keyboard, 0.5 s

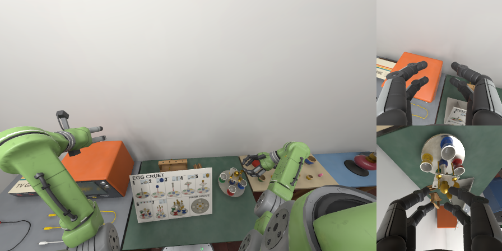R 336 675 357, -60 79 9, -14 0 -99, 36, tips 18 -26 147, 18 26 146, -18 17 146, -18 -19 146. L -389 375 336, -23 64 73, 95 0 30, 46, tips 18 31 146, 18 -32 146, -18 -31 147, -18 31 146. Base. Camera 1678, 0 69 72, 100 0 0

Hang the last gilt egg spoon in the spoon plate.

R> a91 r2 w34 k13 e27 l22 x4 index 0 -1 0 middle 0 1 -1 L> a1 x1
